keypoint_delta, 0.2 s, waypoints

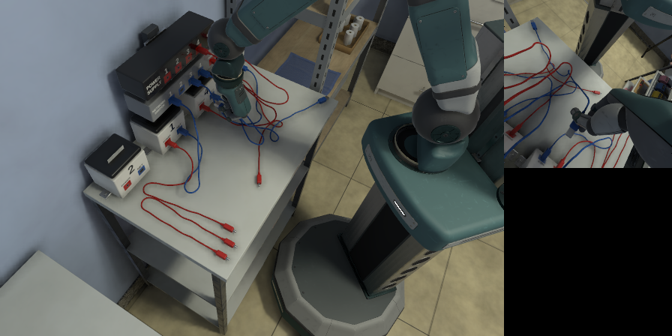R -45 658 617, -51 81 31, 69 59 -41, 0, tips 48 54 113, 20 42 118, 6 40 64. Base. Camera 841, 4 82 56, 100 -5 0

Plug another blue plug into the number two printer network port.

R463507526501500505501500504t489502502i500502501m500500500 B500500500
